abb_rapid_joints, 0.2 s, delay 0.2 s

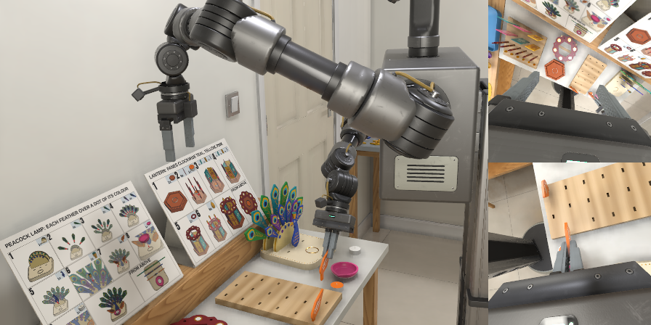R joints 39 55 -93 128 -26 -36 51, 284 -167 854, 15 51 -84, 96 -27 0, 4. L joints 120 7 -111 73 -84 33 152, 584 113 1245, 0 0 -100, 0 -100 0, 110. Torso joints 856. Base. Camera 100 1225 1571, 27 -92 -29, -96 -27 -6
T_ROB_R: MoveAbsJ [38.8,54.9,-93.5,128.1,-26.4,-35.7,50.6], vmax, fine, tool0;
T_ROB_R: g_MoveTo 4.0;
T_ROB_L: MoveAbsJ [120.3,7.1,-111.0,73.0,-83.6,33.5,152.2], vmax, fine, tool0;
T_ROB_L: g_MoveTo 110.0;
Set_torso [855.8];
Set_base [0.0,0.0,0.0];

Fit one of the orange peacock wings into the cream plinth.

T_ROB_R: MoveAbsJ [42.5,67.5,-93.5,121.5,-25.3,-18.6,45.5], vmax, fine, tool0;
T_ROB_R: g_MoveTo 0.4;
T_ROB_L: MoveAbsJ [120.3,7.0,-111.0,72.8,-83.6,33.6,152.0], vmax, fine, tool0;
